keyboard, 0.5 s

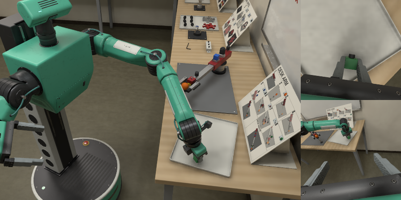R -322 590 516, 85 44 28, 25 12 -96, 110. L 211 911 732, 28 95 14, 46 -1 -89, 27. Base. Camera 938, 0 63 78, 100 -1 0

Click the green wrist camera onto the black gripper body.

L> d1 r37 w17 e6 x27
